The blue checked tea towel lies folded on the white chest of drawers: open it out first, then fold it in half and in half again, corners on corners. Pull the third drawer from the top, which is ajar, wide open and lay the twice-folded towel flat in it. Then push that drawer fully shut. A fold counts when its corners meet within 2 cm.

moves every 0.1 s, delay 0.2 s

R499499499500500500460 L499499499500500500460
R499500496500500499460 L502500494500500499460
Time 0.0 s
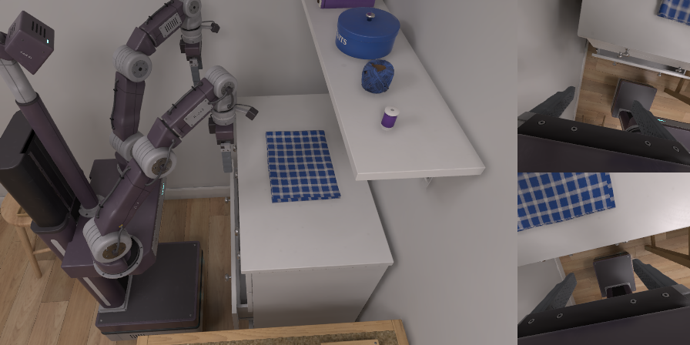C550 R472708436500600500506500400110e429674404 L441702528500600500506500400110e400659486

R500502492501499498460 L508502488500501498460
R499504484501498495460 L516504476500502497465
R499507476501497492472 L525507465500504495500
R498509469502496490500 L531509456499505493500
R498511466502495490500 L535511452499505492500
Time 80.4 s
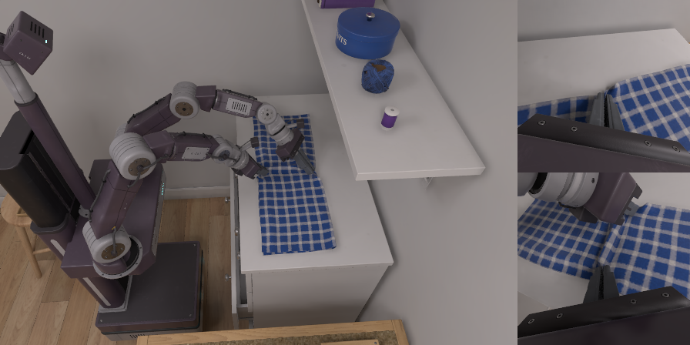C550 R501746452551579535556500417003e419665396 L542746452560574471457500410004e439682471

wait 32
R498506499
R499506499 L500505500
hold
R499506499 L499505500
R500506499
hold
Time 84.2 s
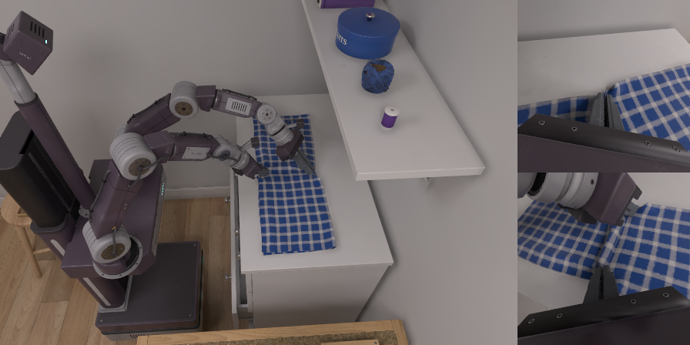C550 R501746452551579535556500417003e419665396 L542746452561574471457500410004e439681470

hold
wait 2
R500501499 L499500500
R500494499 L499493500
R499481498500499500500 L499481498500500500500
R496468497 L497467496500500498500
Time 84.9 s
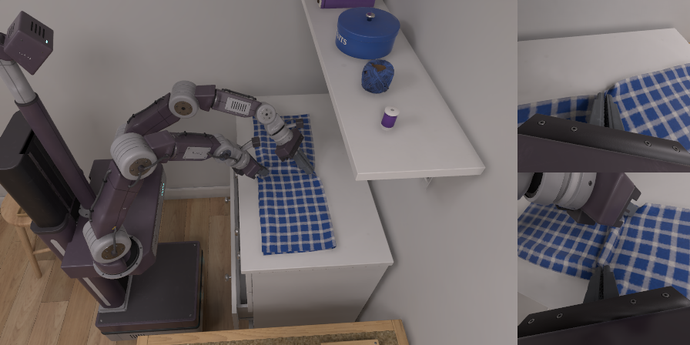C550 R502746452550580534556500417003e420665396 L542746452560574471457500410003e439681470

R493458494501498498500 L494457494499501497500
R492454492502497497500 L492453492498502496500
R493451490503496497500 L492451490498502495500
R493450489502496497500 L492450489498502495500
R491450487502497497500 L491449486498502495500
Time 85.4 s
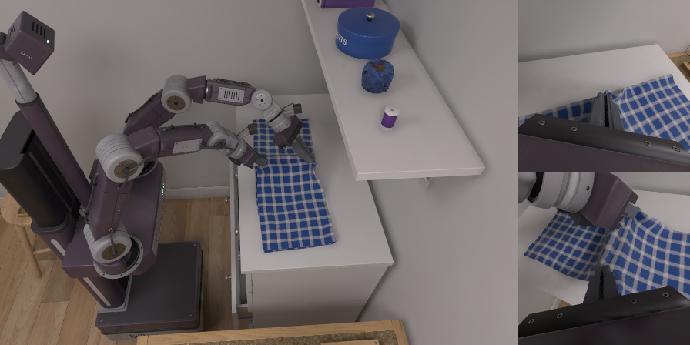C550 R500727450551577538559500419003e413661391 L540727450563571469456500410003e434676470

R490450485502498497500 L490449484497502495500
R489449483502498498500 L489449482497502496500
R489449482502498498500 L489449482497502496500
R489450481502498498500 L489449481498501495500
R489451479502498497500 L489451479498501495500
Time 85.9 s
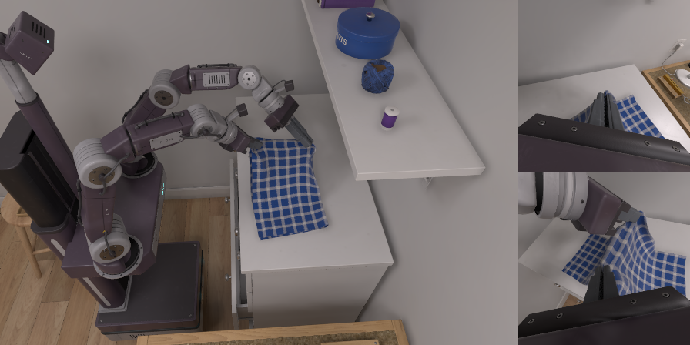C550 R495700442553573543563500422003e404657384 L535700442568564464453500412003e427669468

R487456475502498497500 L487455474497501495500
R486461470502498498500 L486461469497501495500
R485466464 L485465464497501494500
R485470460501500499500 L485469461497501494500
R485472461501500499500 L484472461496501494500
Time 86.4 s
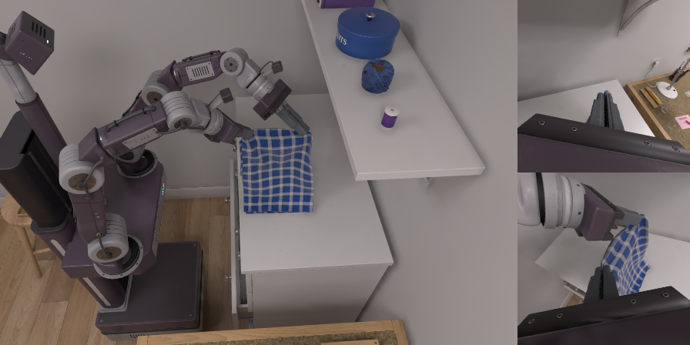C550 R489677428554569548566500425003e397656378 L528677428572556460452500413003e423667464

R486475464501499499500 L485473464496500495500
R489481473 L489480473498500496500
R493488483500500499500 L493487482499501497500
R497495493 L497493492
hold
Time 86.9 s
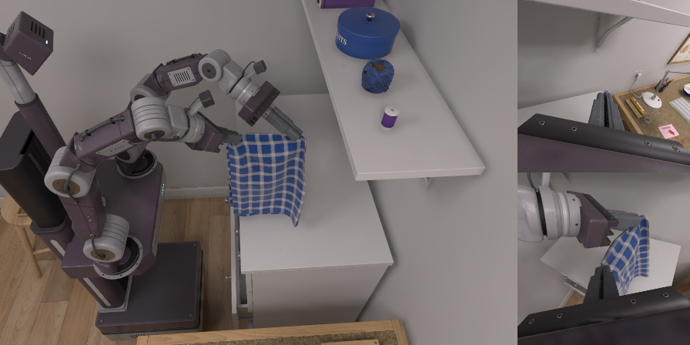C550 R482664410555567550566500425003e393655376 L521664411577548458451501413003e418665458

hold
hold
R499499500
hold
hold
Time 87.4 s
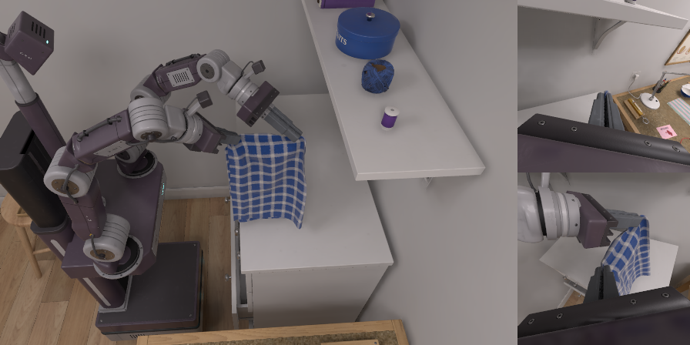C550 R482663409556567549566500425003e392655376 L521663409577547457451500413003e418665457

hold
hold
hold
hold
hold
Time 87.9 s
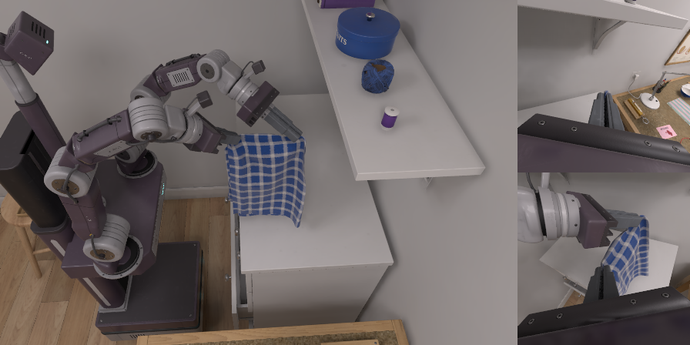C550 R482663409556567549566500425003e392655376 L521663409577547457451500413003e418665457

hold
hold
hold
hold
hold
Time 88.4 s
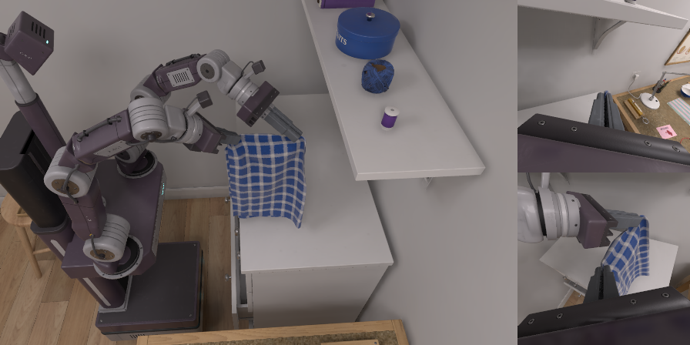C550 R482663409556567549566500425003e392655376 L521663409577547457451500413003e418665457

hold
hold
hold
hold
hold
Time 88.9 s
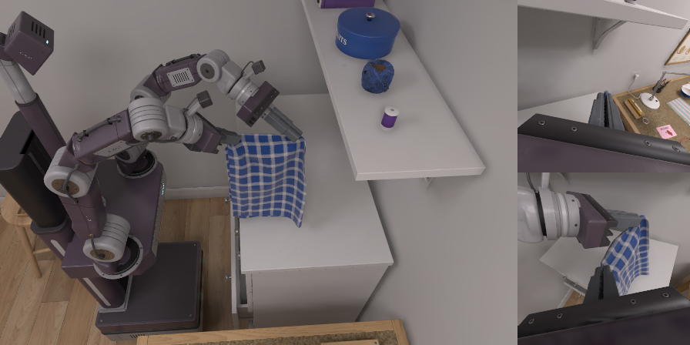C550 R482663409556567549566500425003e392655376 L521663409577547457451500413003e418665457

hold
hold
hold
hold
hold
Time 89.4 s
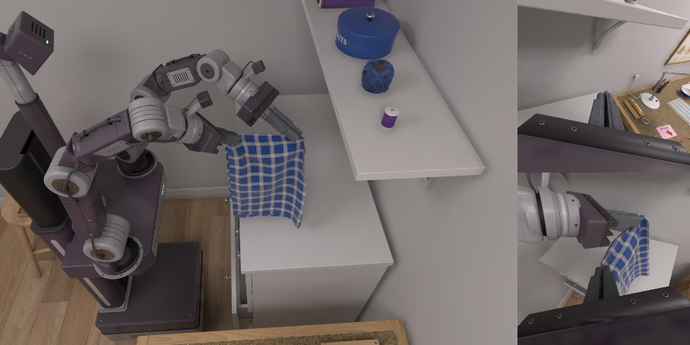C550 R482663409556567549566500425003e392655376 L521663409577547457451500413003e418665457

hold
hold
hold
hold
hold
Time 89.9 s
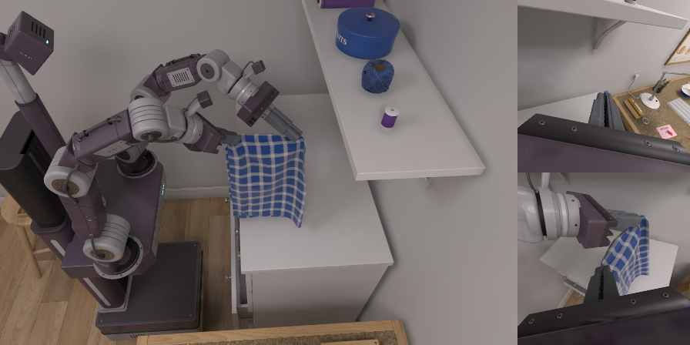C550 R482663409556567549566500425003e392655376 L521663409577547457451500413003e418665457

hold
hold
hold
hold
hold
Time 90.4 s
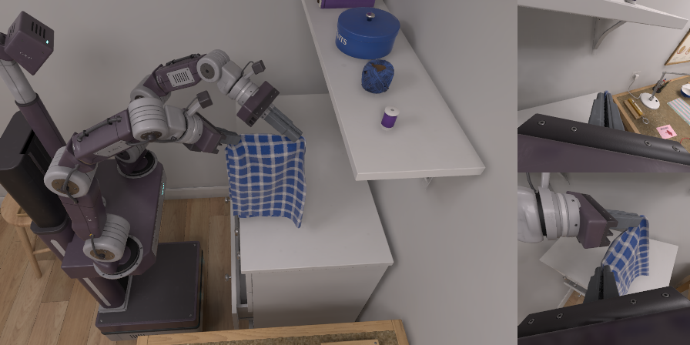C550 R482663409556567549566500425003e392655376 L521663409577547457451500413003e418665457

R498506502 L499506502500500501500
R497513505499500501500 L498513504502500503500
R496521511 L496521511503500505500
R495526519499500501500 L496527519504500507500
R495527529499500502500 L496527529503500507500
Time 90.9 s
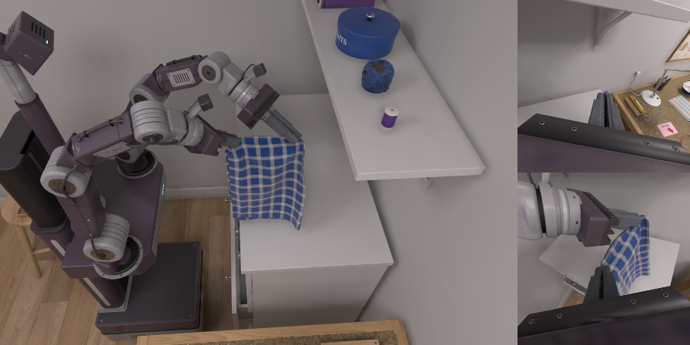C550 R481667411555568549566500425003e391655376 L520667411575551457451500413003e418665457

R495524536 L496525536503500505500
R496521540499499501500 L497522540502500504500
R496518542499499501500 L496519541502500503500
R496516544 L496516543
R496515544 L496515543501500501500
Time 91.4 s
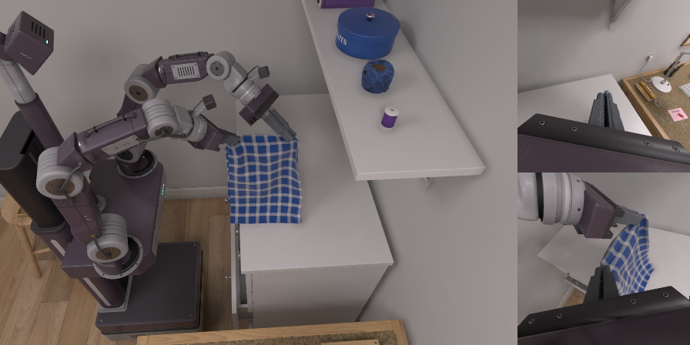C550 R480680427554570547566500425003e387655375 L519680428570559460450500413003e413662464

R496514544500499501500 L497515543501500502500
R496516543 L497517542502501502500
R496521540499498501500 L497521539502501502500
R496525537499498501500 L497525536501501502500
R496528536499498501500 L497528534501502502500
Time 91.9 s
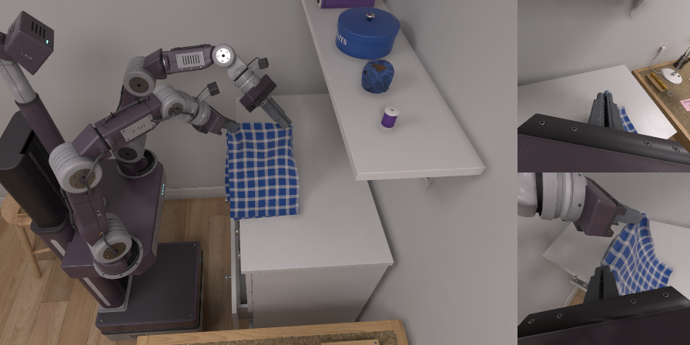C550 R478690450552572547567500425003e393655379 L518689450568562460449500414003e410660471

R497530535500497501500 L497530533502502502500
R497531534499497502500 L497532533502502502500
R497532533499497502500 L497532532502502503500
R497532533499498502500 L497532532502502503500
R497532532499498501500 L498531532502502502500
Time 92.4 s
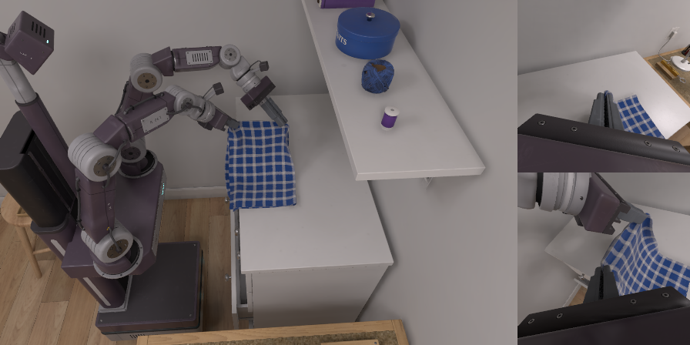C550 R477705469548574546570500428003e401657388 L516705469564565459446500416003e412661477

R496532532499498501500 L498532531502502502500
R496532532499497502500 L497532530502502503500
R497531531 L497531530502502503500
R497529530499498501500 L497529530502502502500
R497526529499498501500 L497526527502502501500
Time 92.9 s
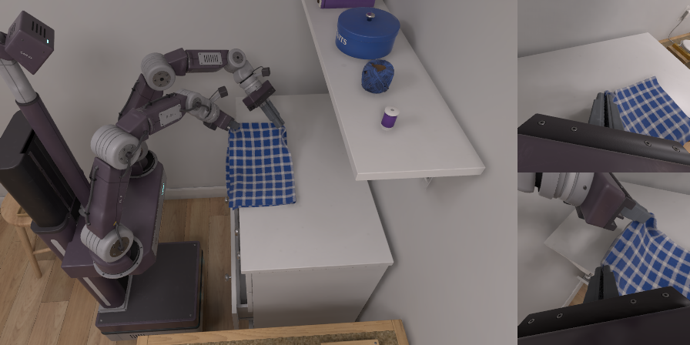C550 R476723486544577546572500431003e408663402 L516723486559569458442499418003e418666486

R497524527500498501500 L498523525502501501500
R497521525500498501500 L498521524502501502500
R497519524500498501500 L498519524502501502500
R498518524500498501500 L498517524502501501500
R498516523500498501500 L498515522501502501500
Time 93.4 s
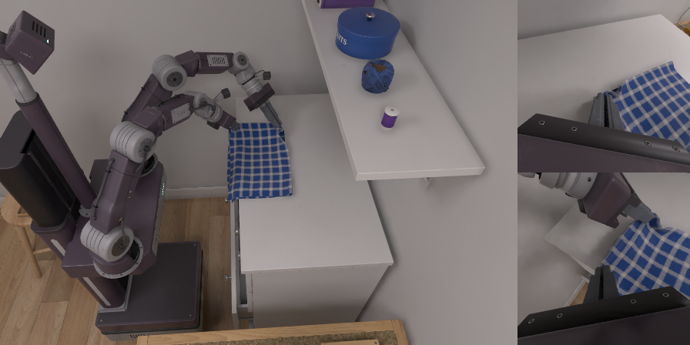C550 R475737501542579546574500433003e413672415 L515737500555572458440499420003e424673494

R498511517 L498511517
R498506511500499500500 L498506510501501500500
R498501505500499500500 L499501504
hold
R499499499
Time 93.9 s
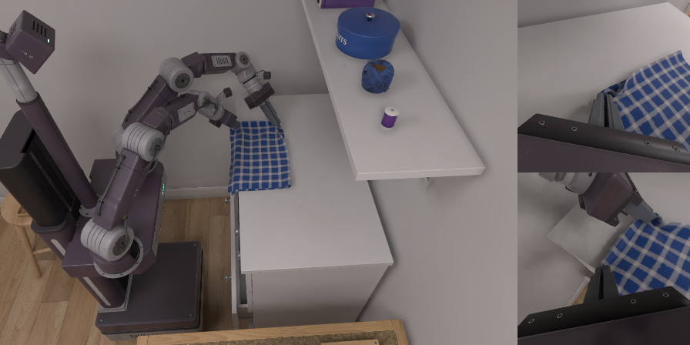C550 R474743511540579546576500435003e416681424 L514743510553574458437500422003e427680501

hold
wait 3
R499499500 L499499501
R499499502 L499499503
R498499505 L499499505
R498499507 L499499506
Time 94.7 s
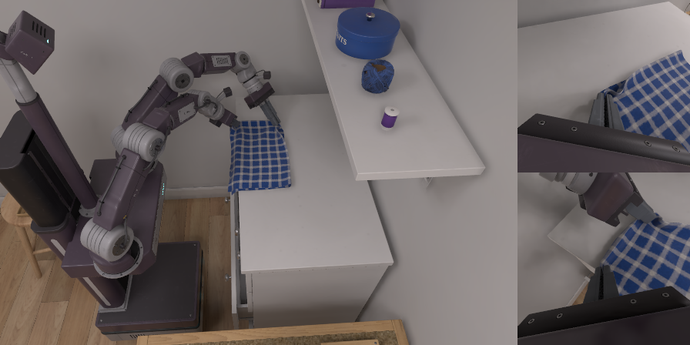C550 R474743511540579546576500435003e416681424 L514743510553574458438500422003e427680502

R499499506 L499499506
R499499503 L499499504
R499499501
hold
R499499499
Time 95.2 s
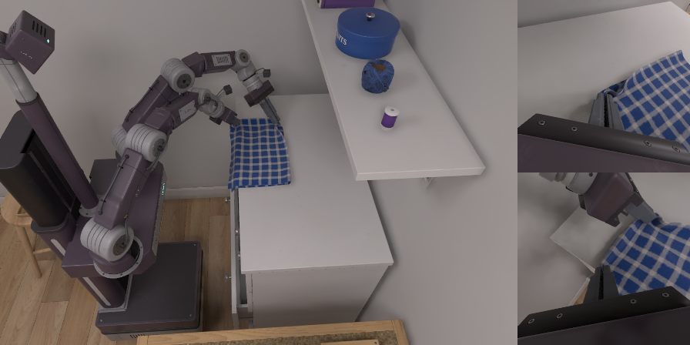C550 R474743514540579546576500435003e417684427 L514743513553574458438500422003e428682503

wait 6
R499499499500500500531 L500499499500500500531
hold
hold
hold
hold
hold
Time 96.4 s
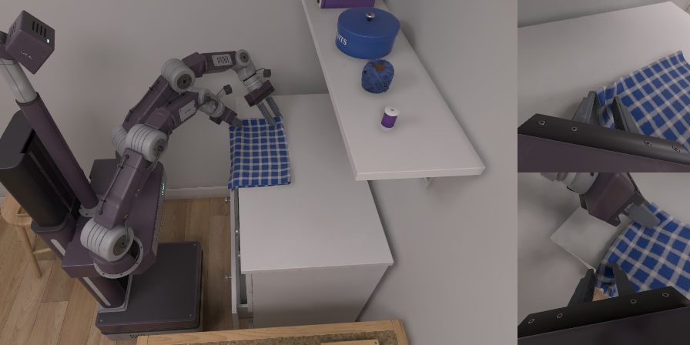C550 R474743514540580546576500435034e417685427 L514743513553574458438500422034e428682503

hold
hold
R499497499 L499496499
R499494499 L499493499
R499489498 L499489499
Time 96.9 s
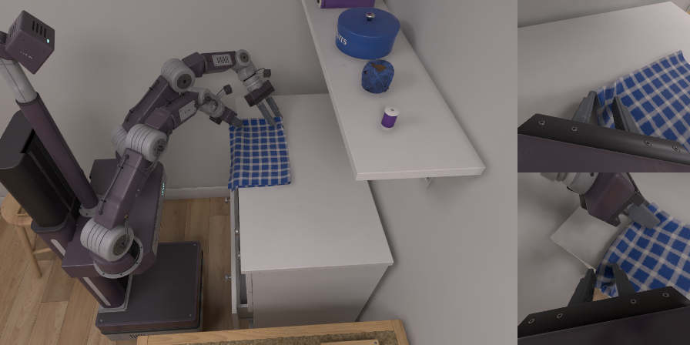C550 R474743514540580546576500435034e417685427 L514743513553574458438500422034e428682503

R499483498 L498484499
R499478494 L497478499
R498474488501502499500 L496474499501499500500
R498476485 L496475499
R498481486500502500500 L496481498500499501500
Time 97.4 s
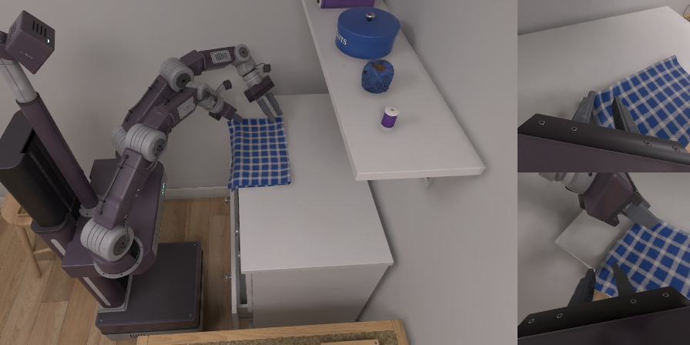C550 R474737514539580546576500435034e416683426 L514737513553574458438500422034e427681503

R499488490500502500500 L497488499500499501500
hold
hold
hold
R497498491498500499530 L492497499501496501528
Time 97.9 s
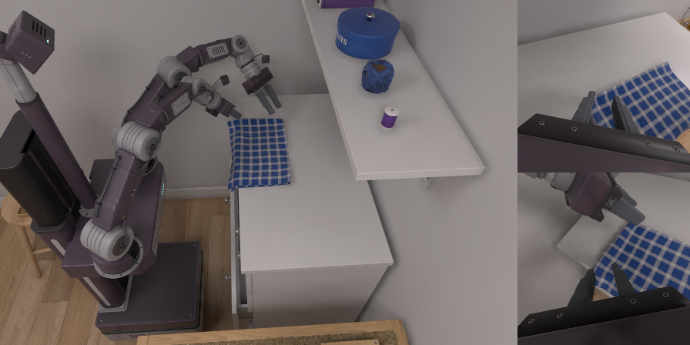C550 R474729508542579545574500432034e414678421 L512728513553575459439500421034e426679502

R495497481496500497500 L483495499501491503500
R492495467493500494500 L468492498502484506500
R490495455490499492500 L455491498504478508500
R488495448488499491500 L448491498504474510500
R488496446486498490500 L446492498504472511500
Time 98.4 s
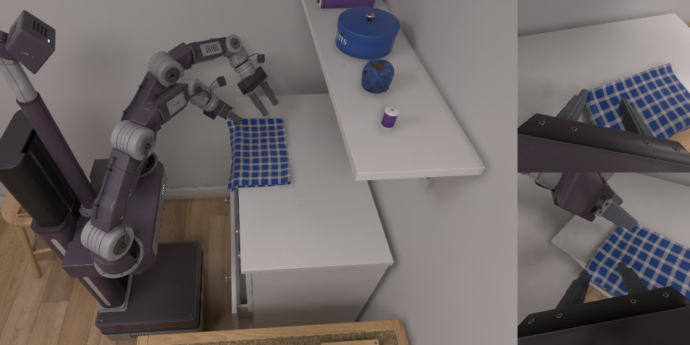C550 R472728501545579541574493433064e411672417 L506727514554577467450498413062e418670496

R489500449484495489500 L450497498503473510500
R491505453482492487500 L454502498501474509500
R492510458480488485500 L458507498500475508500
R493514461479486485500 L462510498499476507500
R493515463478484485500 L463512497499476506500
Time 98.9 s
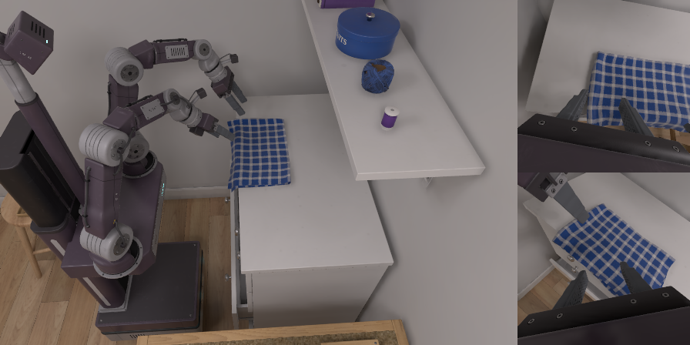C550 R466728475558577525574462445064e401661401 L479725513550587498497499400062e395657477

R494515464478484485500 L464513497499477506500
R494514465480485485500 L465516497499478506500
R495514468482488486500 L468521497499480506500
R497515475486492487500 L476532497499486505500
R500514482491496488500 L484545497498492505500
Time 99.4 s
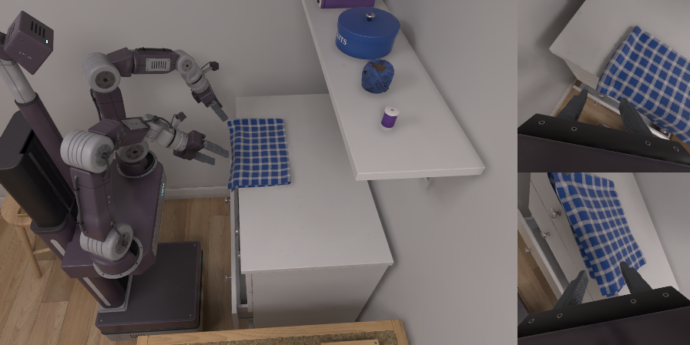C550 R463735456573566517568428487064e395657393 L460732512538591515539499408062e382655468

R502514487495500490500 L490555497497496505500
R504515490498503491500 L494560497498498504500
R504514490499503490500 L495562498498499504500
R503514490499503490500 L495562497498500504500
R503514491499503491500 L494562497498500504500
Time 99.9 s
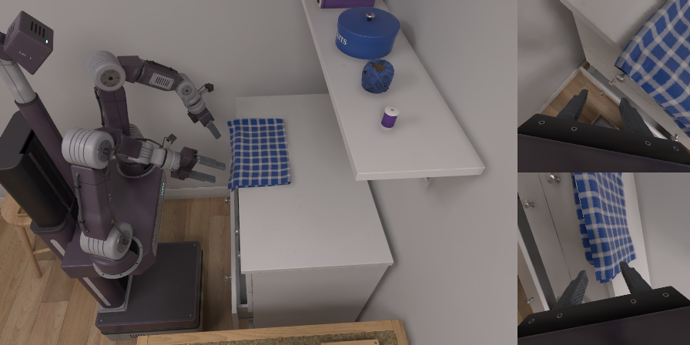C550 R463743446585552512552415503064e395659398 L451757511528595517553500415062e388655472

R503513491499503491500 L495562497498500503500
R502510492499503493500 L497562498498500502500
R501507494500502495500 L497562498
R501504497500501497500 L498561499
L499561500501500499500
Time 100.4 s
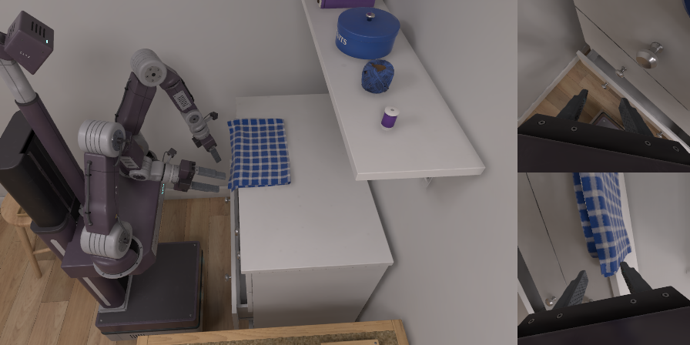C550 R464750442593537507537407502064e396666413 L449790510521597513553500415062e414665488

R500500498 L501561501502500498500
L503560501502500497500
L504558501503501497500
L504557501503501496500
L503554501503501496500
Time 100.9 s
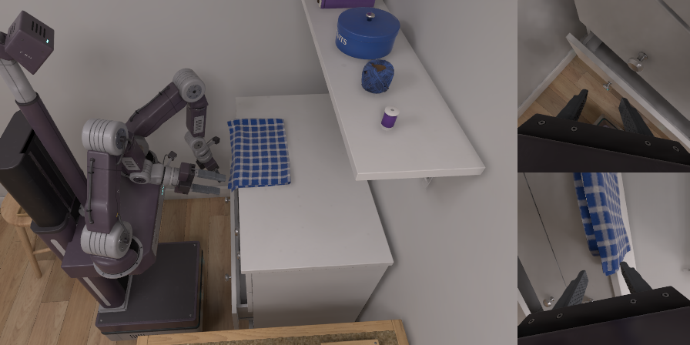C550 R464751441594535506535406502064e396668415 L449826509523596514553500415062e441701504

L503550501502500497500
L503538501502500497500
L502524500
L501510500
hold
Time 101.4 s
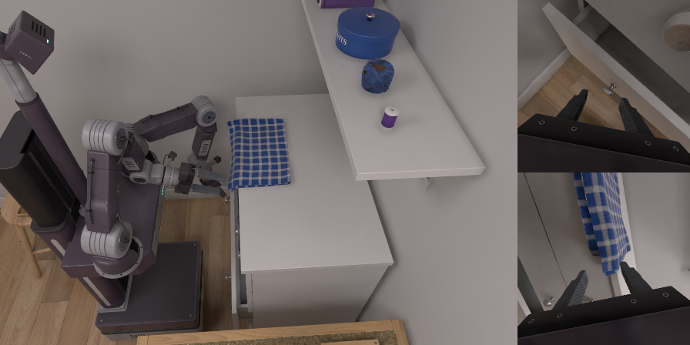C550 R464751441594535506535406502064e396668415 L450852510529594517553500415062e445727506

hold
hold
hold
L500500500
hold
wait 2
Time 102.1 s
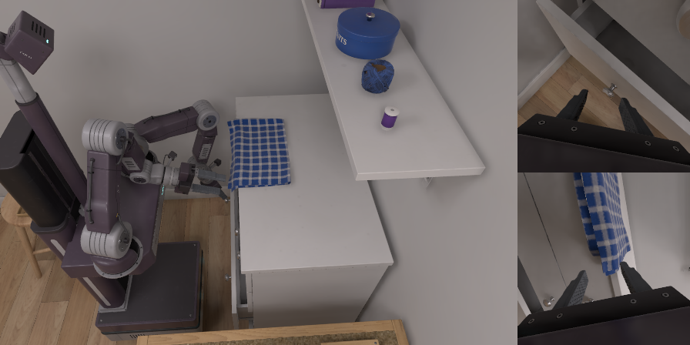C550 R464751441594535506535406502064e396668415 L451853510529594518552500415062e445728506

L499490500500500500482
L499480499500500501500
L498464499499500502500
L497451499498500503500
L496442499498500504500
L496439499498499504500
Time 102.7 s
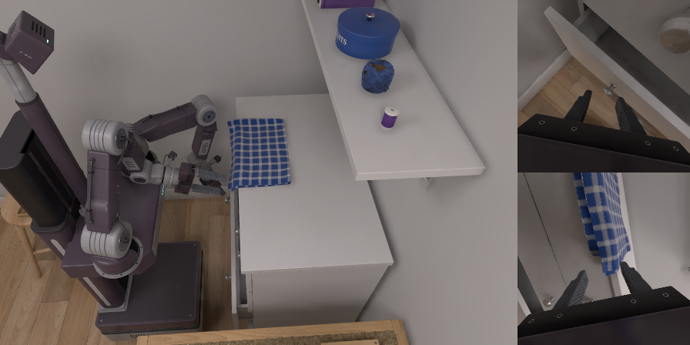C550 R464751441594535506535406502064e396668416 L450845510528595517552500415044e445719506

L497438499498499503500
L497437499498500503500
L498437499
L500437499
L501437500500499500500
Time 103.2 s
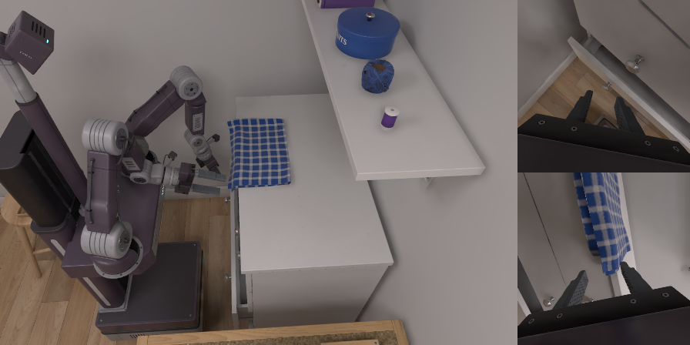C550 R464751441594535506535406502064e396668416 L448810510522597514553500415044e428677497

L502436501501500499500
L503436502502500497500
L504436503503500497500
L505437503502500496500
L505438502501499496500
